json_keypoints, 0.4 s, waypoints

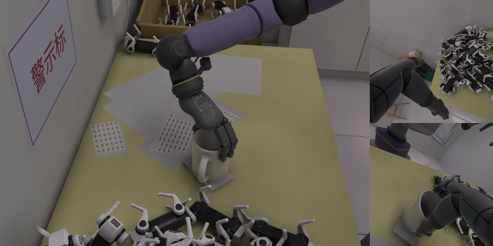R 417 -422 86, -1 5 -100, 2 100 5, 74, tips 16 -4 106, 26 86 107, 7 86 107. L 477 -7 341, 0 0 -100, -100 0 0, 83, tips 17 11 104, 26 -92 107, 7 -92 107. Camera 914 69 716, -50 -58 -64, -77 64 2
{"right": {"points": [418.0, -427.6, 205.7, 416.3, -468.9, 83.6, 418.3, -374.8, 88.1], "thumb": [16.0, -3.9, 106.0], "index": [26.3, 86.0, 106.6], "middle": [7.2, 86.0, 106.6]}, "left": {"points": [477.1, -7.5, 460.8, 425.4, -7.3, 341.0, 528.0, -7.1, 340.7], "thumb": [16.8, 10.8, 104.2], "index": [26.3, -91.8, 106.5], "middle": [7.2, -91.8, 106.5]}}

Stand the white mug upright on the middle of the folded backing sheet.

{"right": {"points": [419.5, -428.2, 202.8, 417.9, -461.8, 81.0, 419.6, -382.9, 84.8], "thumb": [16.4, 28.9, 106.9], "index": [26.3, 56.8, 104.4], "middle": [7.2, 69.9, 107.4]}, "left": {"points": [476.9, -7.2, 460.9, 425.4, -7.3, 341.0, 528.0, -7.1, 340.8]}}
